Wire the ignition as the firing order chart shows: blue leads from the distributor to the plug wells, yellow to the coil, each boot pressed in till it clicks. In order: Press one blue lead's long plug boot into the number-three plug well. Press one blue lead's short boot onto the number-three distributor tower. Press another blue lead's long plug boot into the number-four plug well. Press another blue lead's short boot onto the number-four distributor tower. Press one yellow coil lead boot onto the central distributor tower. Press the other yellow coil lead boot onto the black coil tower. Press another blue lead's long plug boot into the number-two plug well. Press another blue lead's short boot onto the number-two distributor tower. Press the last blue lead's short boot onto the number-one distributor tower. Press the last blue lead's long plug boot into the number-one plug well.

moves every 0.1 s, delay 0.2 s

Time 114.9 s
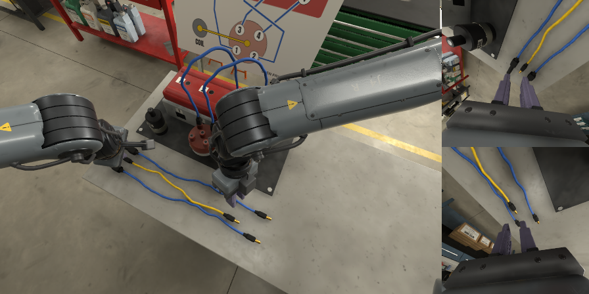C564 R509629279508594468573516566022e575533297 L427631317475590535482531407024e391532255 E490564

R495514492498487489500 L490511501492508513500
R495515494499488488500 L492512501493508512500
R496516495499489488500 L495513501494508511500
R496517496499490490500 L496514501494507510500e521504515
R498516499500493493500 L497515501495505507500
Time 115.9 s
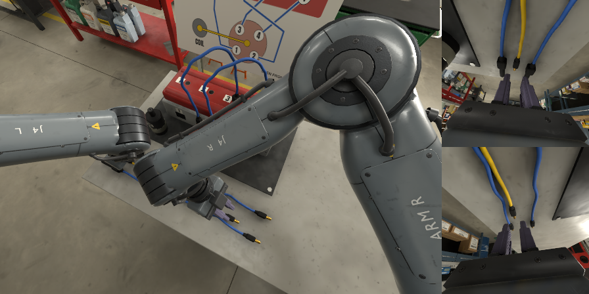C564 R505645273548584474548500588022e531539292 L420645318452584525454500411024e409537270 E490564

R500500501
hold
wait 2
R506500494500500499505
R512500489500499499500
R516501485500499500500
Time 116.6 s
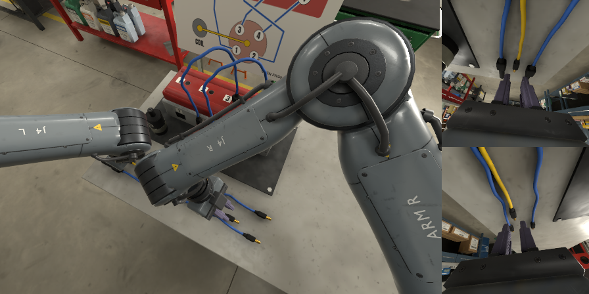C564 R504646273547584474548500588022e531540293 L420646318452584525454500411024e409538271 E490564

R517501484500499500500
R518502483500498500500
R518503483
R518504483499498500500
R517506484499497500500
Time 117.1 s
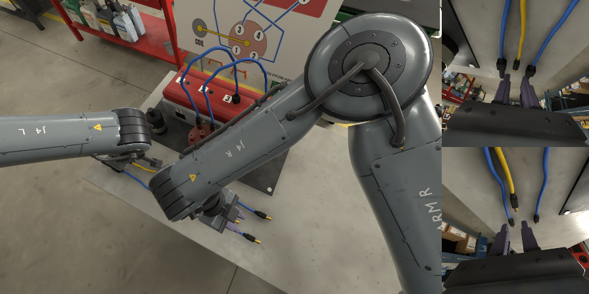C564 R513646265549584475546499589027e536540295 L420646318452584525454500411024e409538270 E490564

R515511486
R512515489e498510502
R506518494
R502518498
R500513500
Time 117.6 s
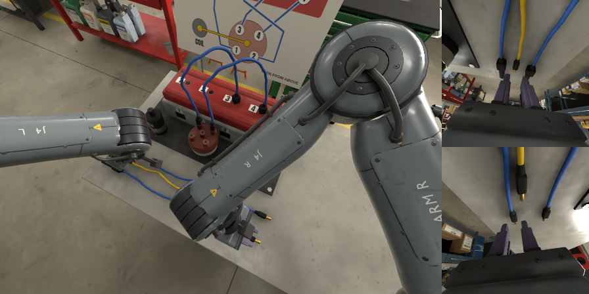C564 R521652257549584476543500590027e539544297 L420646318452584525454500411024e409538271 E490564

R500507500
R500503500
hold
hold
R500500500500500500484
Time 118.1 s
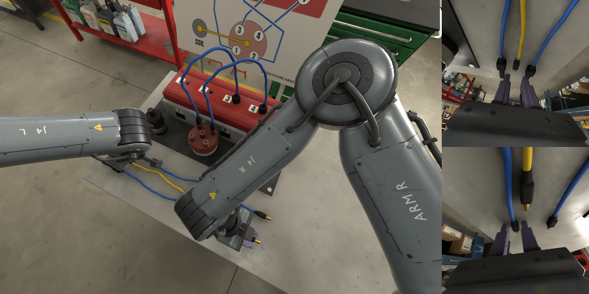C564 R522658257549584476544500590027e537549298 L420646318452584525454500411024e409538271 E490564

hold
hold
hold
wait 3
R498499496
R497499493500500500495
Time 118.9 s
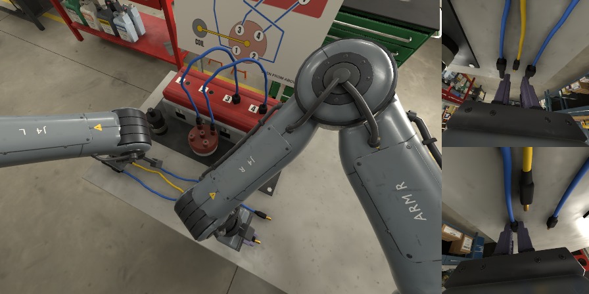C564 R522658257549584476544500590015e537549298 L420646318452584525454500411024e409538271 E490564

R496500492
R496501492500500500512
hold
hold
hold
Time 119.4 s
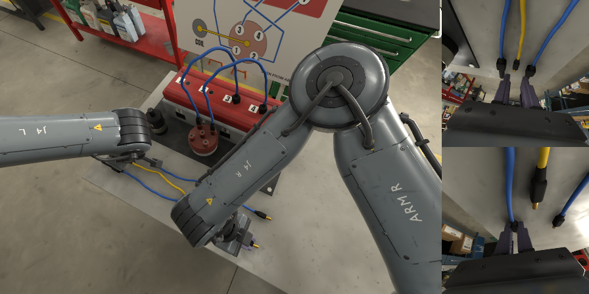C564 R520658254549584476544500590014e535550298 L420646318452584525454500411024e409538271 E490564

hold
hold
R500499500
R500493500
R499486501500502500500
R495481505500504500500
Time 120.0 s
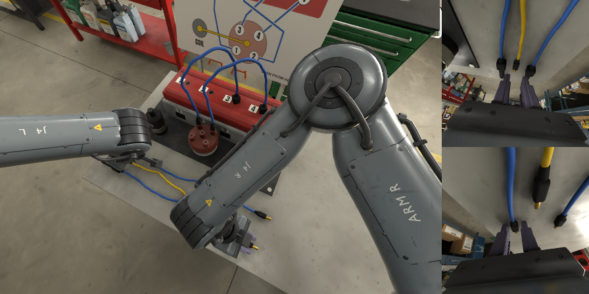C564 R520658253549584476544500590026e535550298 L420646318452584525454500411024e409538271 E490564

R490479511500504500500
R483482520500503500500
R479488527500502499500
R478493527
R480496525500501500500
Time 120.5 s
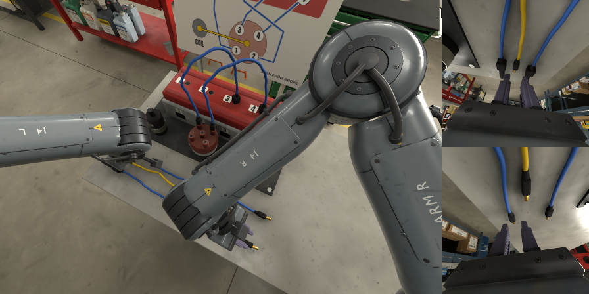C564 R516648258548584474548500588026e538543297 L420646318452584525454500411024e409538271 E490564

R484498521
R488499516
R491500511
R495500507
R498500503
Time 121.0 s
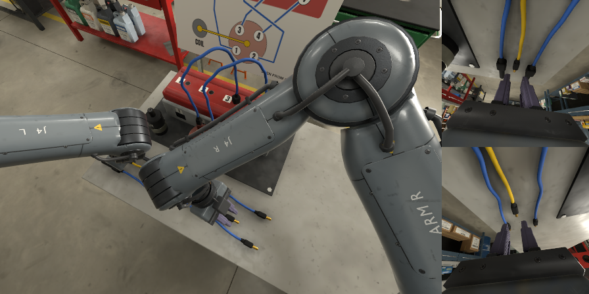C564 R506646271548584472550500587026e532541294 L420646318452584525454500411024e409538271 E490564

R499500501
hold
hold
hold
R504505498 L496505502500501500500
R507510496 L493510504500503500500
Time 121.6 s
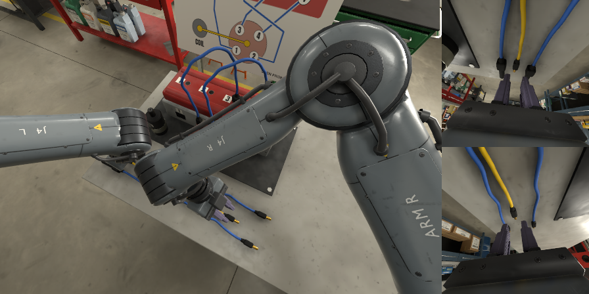C564 R504646273548584473550500587026e531541293 L420646318452584525454500411024e409538271 E490564

R505516496501500500500 L495516503
R503520498e495510501 L497519502
R501520499 L499520501
R500516500 L500516501e498515504
R500511500 L500511500e495514502
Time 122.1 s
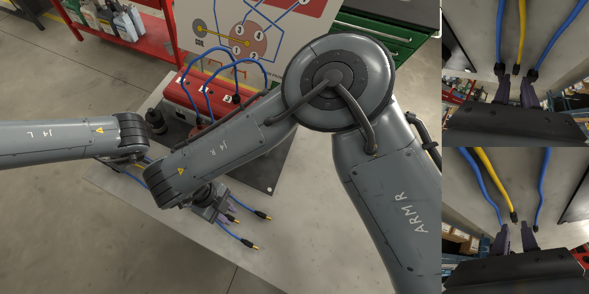C564 R507652271548584473550499587026e531544294 L418652319452584526452500413024e408542272 E490564

R500506500 L500506499e496511501
R500503500 Le497506500
L500501500
hold
R500500500500500500474 L500500500500500500476
